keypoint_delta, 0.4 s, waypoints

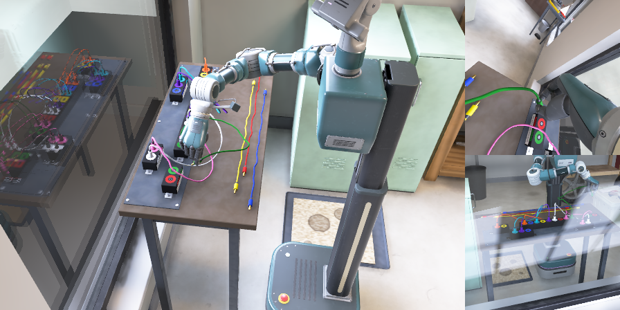R -106 954 989, -8 100 0, -23 -2 -97, 1, tips 15 36 124, 16 59 125, 7 45 62, -10 43 56, -22 42 51. Base. Camera 1120, 0 69 73, 100 0 0

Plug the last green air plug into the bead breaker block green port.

R454488542556497465546497479t502512496i502487495m500500501r500500500l500500500 B500500500
